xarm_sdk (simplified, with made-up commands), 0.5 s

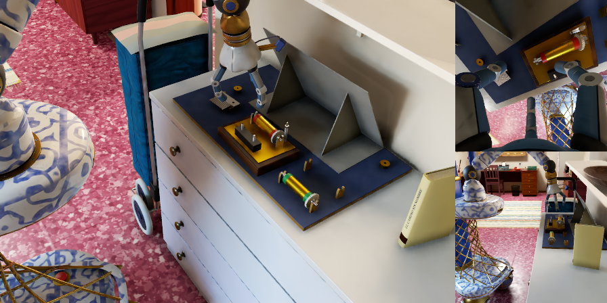R 586 150 128, 18 7 -98, -60 -79 -17, 89, tips 0 -53 147, 45 26 147, -45 26 147. Base. Camera 292 -791 801, 20 73 -66, 97 -24 3
arm.set_servo_cartesian([585.6, 150.1, 128.2, -170.1, -5.7, -38.1])
arm.set_gripper_position(533)
arm.move_thumb(0.0, -53.5, 146.7)
arm.move_index(45.2, 25.8, 147.2)
arm.move_middle(-45.1, 26.1, 146.8)
base.move(0.0, 0.0, 0.0)

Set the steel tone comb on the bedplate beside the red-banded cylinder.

arm.set_servo_cartesian([574.4, 203.9, 125.9, -175.2, -10.7, 1.0])
arm.set_gripper_position(601)
arm.move_thumb(0.0, -58.0, 146.6)
arm.move_index(49.7, 28.4, 147.0)
arm.move_middle(-50.1, 28.9, 146.6)
base.move(0.1, -0.1, 0.0)
